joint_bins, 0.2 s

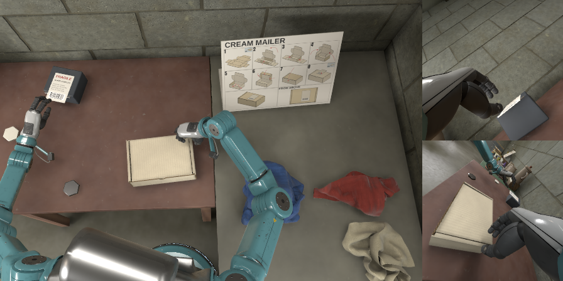R joints 63 24 -50 82 75 -76 -35, 541 -77 130, 0 0 -100, 22 98 0, 31, tips 15 24 125, 21 70 126, 4 70 126. L joints 31 50 -35 62 38 29 20, 643 450 114, 86 -12 -49, -49 7 -87, 24, tips 14 -27 124, 22 -66 126, 4 -66 126. Torso joints 292. Base. Camera 123 -182 1384, 32 3 -95, 7 -100 0

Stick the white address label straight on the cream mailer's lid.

128 128 128 128 128 128 128 83 128 128 128 128 128 128 128 128 128 139 117 117 102 119 142 135 69 129 128 128 128 128 128 128 128 128 128 128 128 128
